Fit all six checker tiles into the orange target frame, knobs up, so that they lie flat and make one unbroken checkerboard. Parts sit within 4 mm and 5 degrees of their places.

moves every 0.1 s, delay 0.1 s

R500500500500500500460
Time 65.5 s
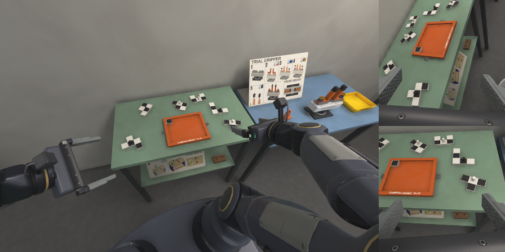C551 R553609344471563572593502536110e544530241 L439599304552559562545543422110e427533199

R496501507499499500460
R491503519498498499460
R486505532496496498500
R481507542495494498460
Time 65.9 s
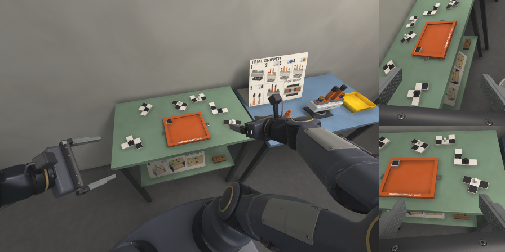C551 R551610349471565570593501538094e546529245 L439599304552559562545543422110e427533199

R478509548495494498460
R477510549496494498467
R478511549497494497500
R479512549498494498500
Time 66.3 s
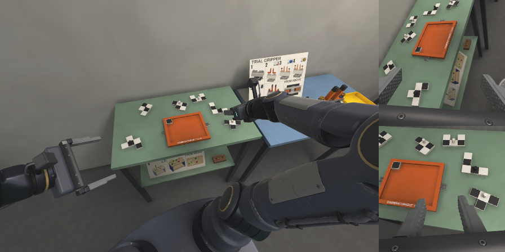C551 R541614369467571562589502546040e557527267 L439599304552559562545543422110e427533199

R481514549498494499500
R481516549499493499500
R483517548500494499500
R484519547500494499500
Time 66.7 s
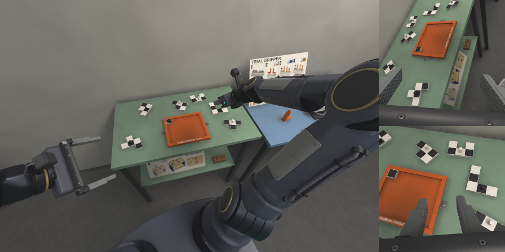C551 R533621390462574556584501554040e566532291 L439599304552559562545543422110e427533199

R485521547501494500500
R487523547502494500500
R489525546502495501500
R489525545503495502500
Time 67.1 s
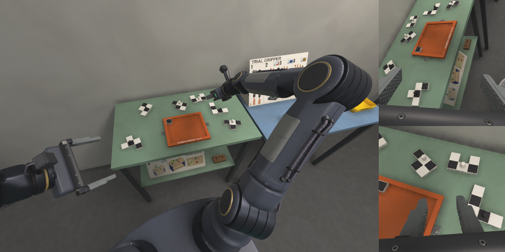C551 R526631411458573553579501562040e568543314 L439600304551559562545543422110e427533199

R490527546504494502500e506543543
R492527545504495502500e505546540
R492530545504495503500
R492530543504495503500
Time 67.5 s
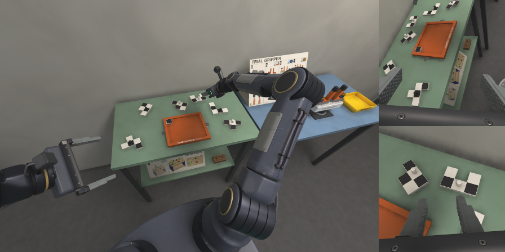C551 R522641428452570553574501567040e569560333 L439599304551559562545543422110e427533198

R492532541504496503500
R491531537504496503500
R492529529504497502500
R494521518503499501500
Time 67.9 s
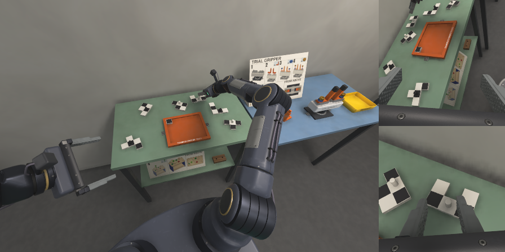C551 R518657447444564552569501573040e566582346 L439600304551559562545543422110e427533198

R497511508502500501500 L500499498
R499504503
hold
hold
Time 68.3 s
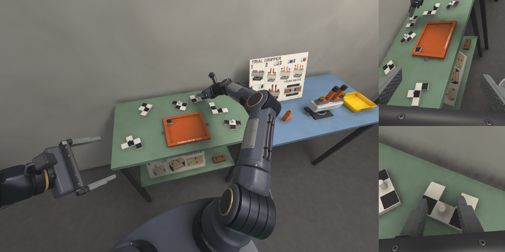C551 R516661451443563553568501573040e564592350 L439599304552559562545543422110e427533198

hold
hold
hold
R500498498
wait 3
R498505501
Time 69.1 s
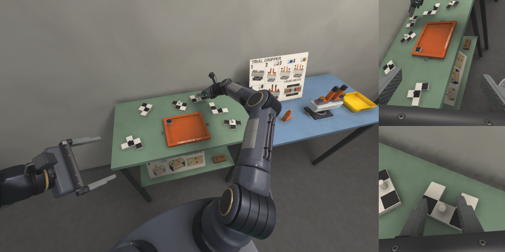C551 R516661451443563553569500573040e564591350 L439599304552559562545543422110e427533198

R496512502
R495518503500499499500
R496518503500499499488
R497514501500500500500
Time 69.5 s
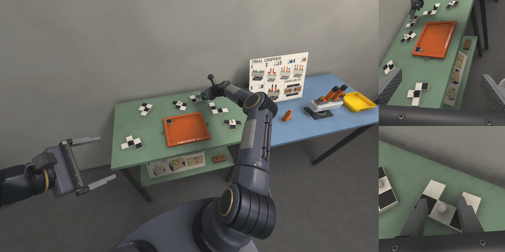C551 R515666452443563553568500573040e562596351 L439599304552559562545543422110e427533198

R498509500
R499503500
hold
R500499499
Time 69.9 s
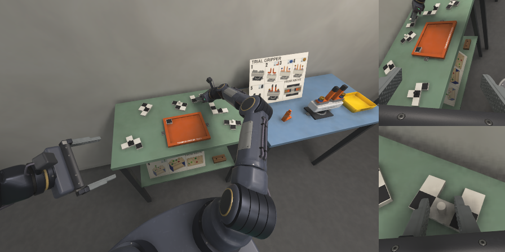C551 R514671453443563553568500573028e561600352 L439599304552559562545543422110e427533198

R500499499501500500472
hold
R500499499500500500500
hold
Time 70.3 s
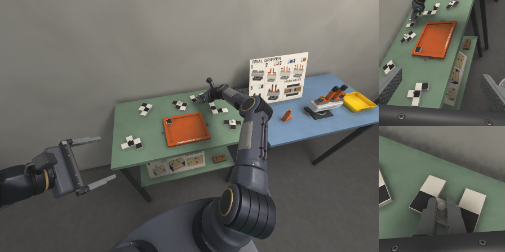C551 R514671453443563553568500573012e561600352 L439599304552559562545543422110e427533198

hold
hold
R500486499
R499473497500501500500
R494465490500506500500
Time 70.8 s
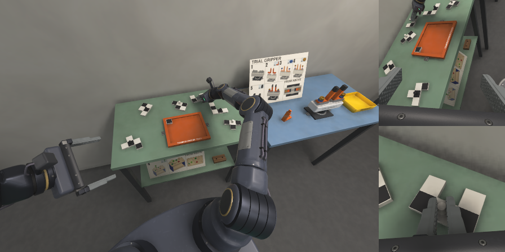C551 R514669453443563553568500573012e561599352 L439599304552559562545543422110e427533198

R489468481500512500500
R486478474500516500500
R486491470500518500500
R485499469500518500500
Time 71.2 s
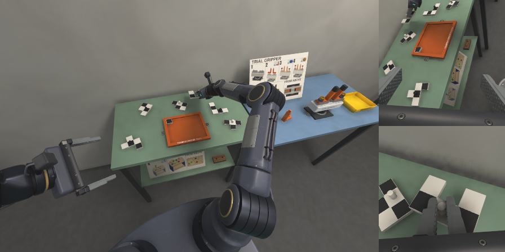C551 R510657446452563561579500562012e562580347 L439599304552559562545543422110e427533198

R485500470500518500500
R485499470500518500500
R486499471500518499500e458473492
R486499471500519499500
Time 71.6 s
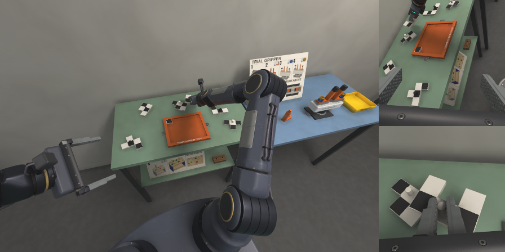C551 R504657433470563572592500539012e553567343 L439599304552559562545543422110e427533198

R485499470500519500500
R485500470500519500500
R486500471500518499500
R485500470500519499500
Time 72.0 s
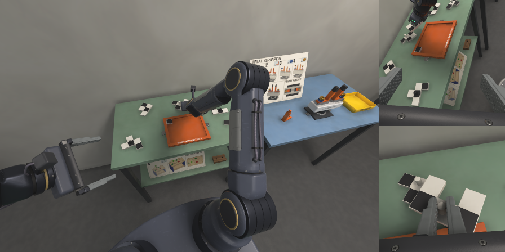C551 R498657421490562577599500512012e536559340 L439599304552559562545543422110e428533198

R485500470500519500500
R484500469500519500500
R484500470499518500500
R484501471499518500500
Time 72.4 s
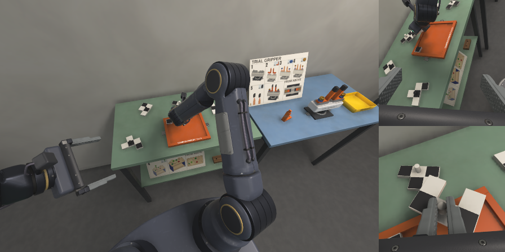C551 R492657408513562577599500484012e523557337 L439599304552559562545543422110e428533198

R484501470500519500500
R484500470500519500500
R484500469500519500500
R485500470500518500500
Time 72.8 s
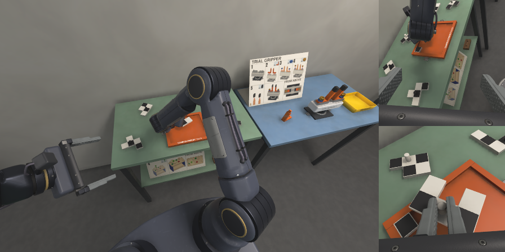C551 R486657395533563570591500458012e511559335 L439599304552559562545543422110e428533198

R486501470500518500500
R486504471500518500500
R488509474500516500500
R492514482500511500500
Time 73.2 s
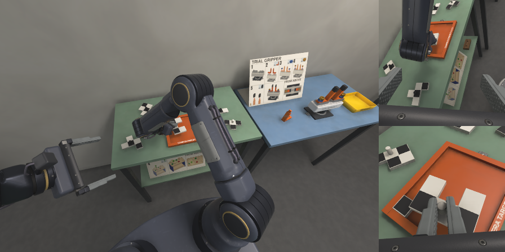C551 R481658384549563560578500437012e500564333 L439599304552559562545543422110e428533198

R496515491500505500500
R500510497
hold
hold
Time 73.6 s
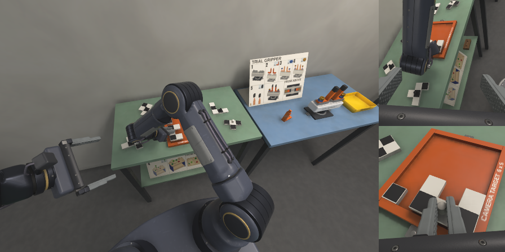C551 R477664378557563553569499427012e495569333 L439599304552559562545543422110e428533198

hold
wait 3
R501500500
hold
hold
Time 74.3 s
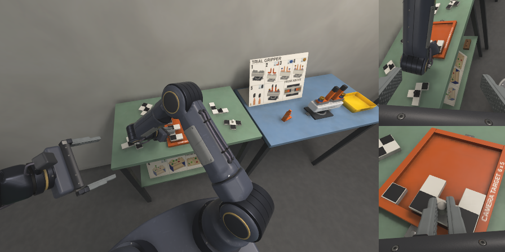C551 R477664378557563553569499428012e495569333 L439599304552559562545543422110e428533198

hold
R501500499
R500502499500501501500
R500503499
R501504500
R501504500
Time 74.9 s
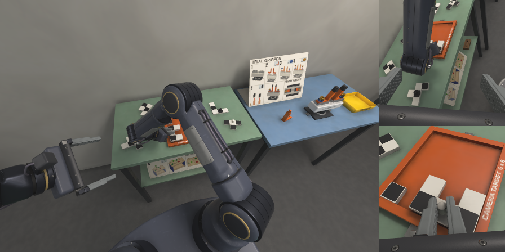C551 R477665378557563553568500427012e495570333 L439599304552559562545543422110e428533198

R501504499
R500504498
R500505498
R500504499
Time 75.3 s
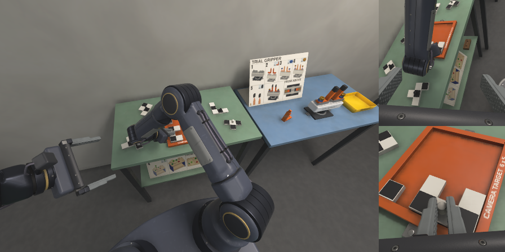C551 R477667378557563553568500427012e494571334 L439599304552559562545543422110e428533198

R500503499
hold
R501500499
hold
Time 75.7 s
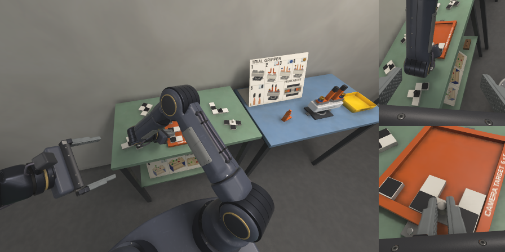C551 R477669378557563553568500427012e493572334 L439599304552559562545543422110e428533198

hold
R501500500500500500513
hold
hold
hold
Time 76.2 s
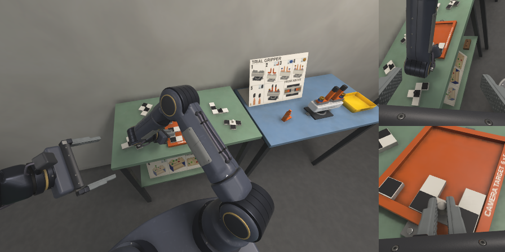C551 R477669378557563553568500427012e493573334 L439599304552559562545543422110e428533199

hold
hold
R500492498500500500515
R499479497
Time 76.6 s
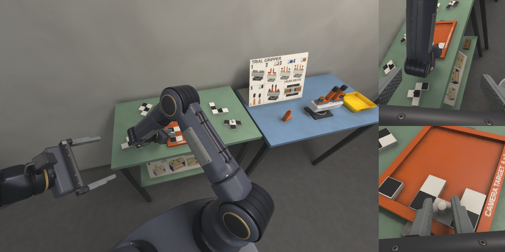C551 R477669378557563553568500427032e493573334 L439599304552559562545543422110e428533198

R507470502
R524471513500499501500
R539479523499498501500
R546488528499497500500
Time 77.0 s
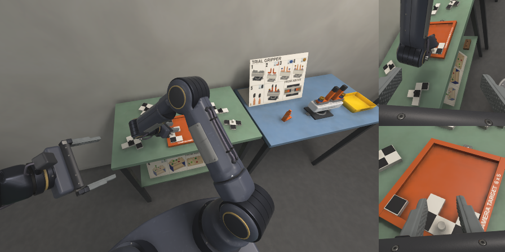C551 R483657381556563554569500428040e499564333 L439599304552559562545543422110e428533199

R548495529500497500500
R549498530500497500500
R549499530500497501500
R548499530500497501500
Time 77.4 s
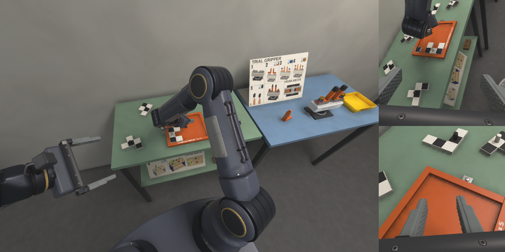C551 R501656392554564555572500431040e514559335 L439599304552559562545543422110e428533198

R548498530500497500500
R547498529500497500500
R548499529500498501500
R548500530500498501500
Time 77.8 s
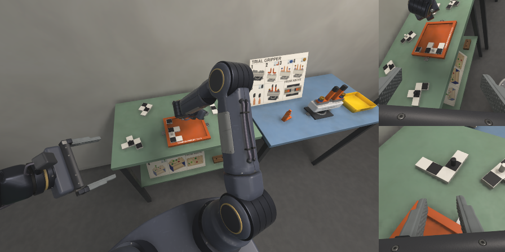C551 R521655405551564557575500434040e526557338 L439599304552559562545543422110e428533198

R545503529500497500500
R543505529500497500500
R536509525
R523511517500499501500
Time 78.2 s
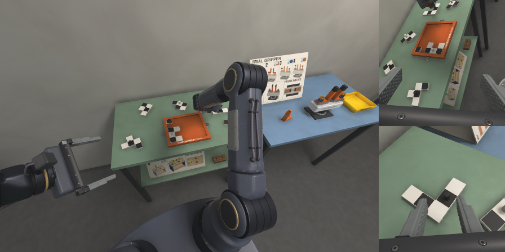C551 R541657419548565558577500436040e537559340 L439599304552559562545543422110e428533198

R511508509
R504503502
hold
R500499499
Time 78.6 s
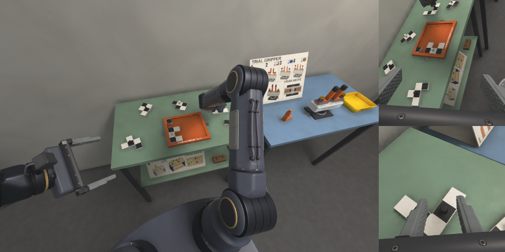C551 R547660424547566559578500437040e539563342 L439599304552559562545543422110e427533198

hold
R501503500
R503510501
R505516503
R505519504
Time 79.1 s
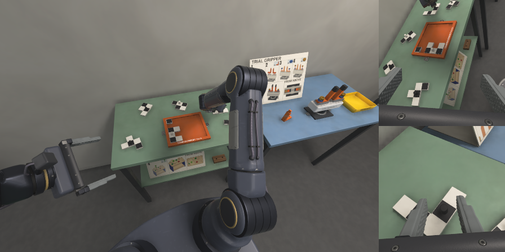C551 R547662424547566559578500437040e539564343 L439599304552559562545543422110e428533198

R504518503500500500488
R502513501
R501507500
hold
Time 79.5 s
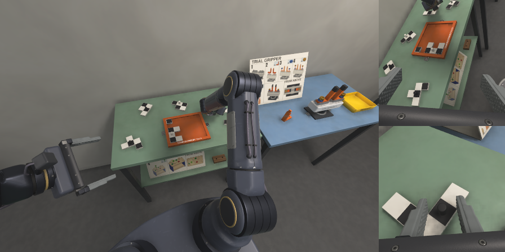C551 R549669426548566559578500437039e539570346 L439599304552559562545543422110e427533198

hold
R500499499500500500472
hold
hold
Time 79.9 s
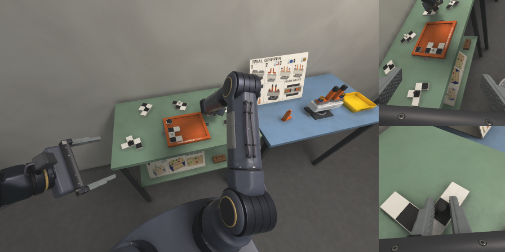C551 R549671426547566559578500437021e539570347 L439599304552559562545543422110e428533198

hold
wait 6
R499485499
R498471498500498500500
R494465496500493500500
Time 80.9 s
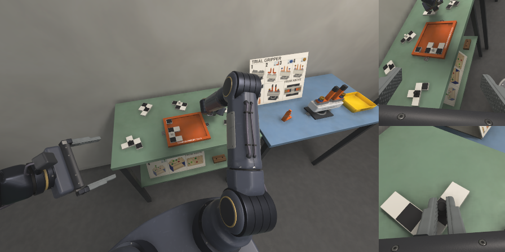C551 R549669426548566559578500437011e539569346 L439599304552559562545543422110e427533198

R489470493500486500500
R486480492501482500500
R485492490500481500500
R484499490500481500500
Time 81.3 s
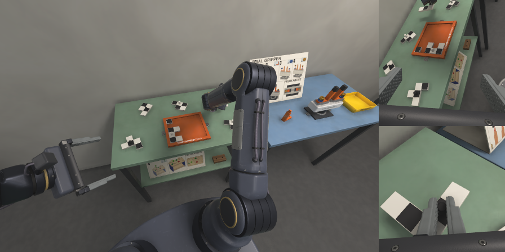C551 R546657424539566565586500449011e543558339 L439599304552559562545543422110e427533198

R483500491500480500500
R484500490500480500500
R484499490500480501500
R484499490500481501500
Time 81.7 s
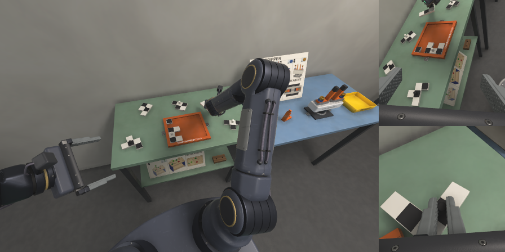C551 R538657420516566574598499479011e548555336 L439599304552559562545543422110e427533198

R484499490500481500500
R484500490500480500500
R484500490500480500500
R484499490501480500500
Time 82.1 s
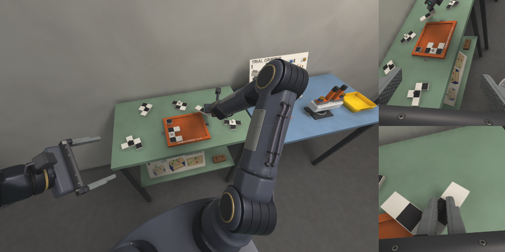C551 R531657416494566575600500508011e558555333 L439599304552559562545543422110e427533198

R484499490501480501500
R484499490500480501500
R483500490500480501500
R483500489500480500500
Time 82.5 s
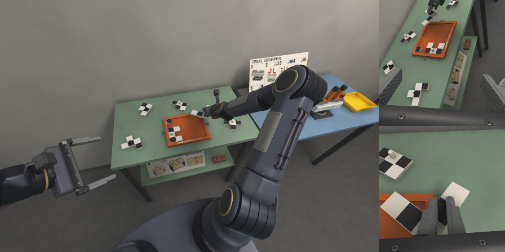C551 R524657412473566570593500536011e570558331 L439599304552559562545543422110e427533198

R484499489500480500500
R484499489500480500500
R484500490500481501500
R484503490500481501500
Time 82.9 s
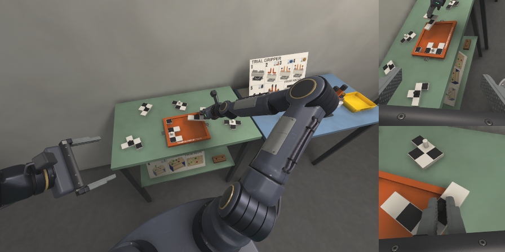C551 R517658408454566559579500562011e581566329 L439599304552559562545543422110e427533199

R486507491500483500500
R491513493500488500500
R495516495500494501500
R498510497501498501500
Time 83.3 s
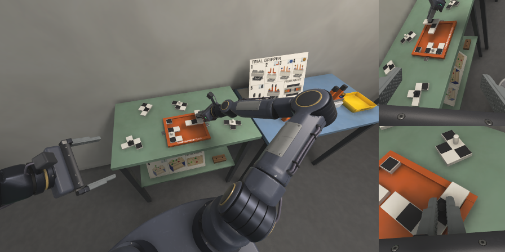C551 R511661404441566546561500579011e588576330 L439599304552559562545543422110e427533199

hold
R500499499
hold
hold
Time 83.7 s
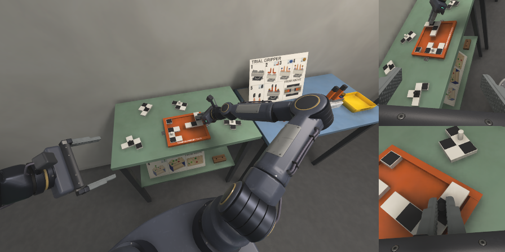C551 R511664404439565545560500580011e590580331 L439599304552559562545543422110e427533198

R501501499500500499500
R501502499
R500502499
R500503499
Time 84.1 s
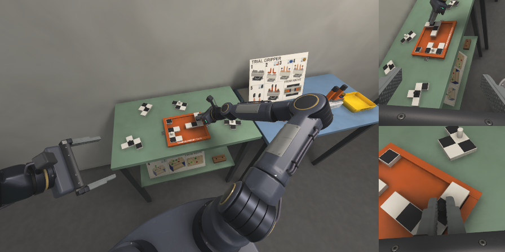C551 R511665404440566545560499580011e589580331 L439599304552559562545543422110e427533199

R500504499
R501504499
R501504500
R501504501
